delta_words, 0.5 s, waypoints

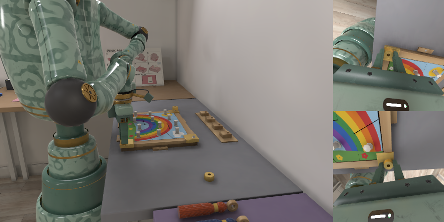R -141 315 740, -1 100 -1, 32 0 -95, 25. L -193 315 1058, 0 100 0, 99 0 15, 24. Base. Camera 357, 0 29 96, 100 1 0

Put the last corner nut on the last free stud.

R left 1 away 1 tipleft 1 open 15 L right 0 tipaway 0 open 16 B500500500
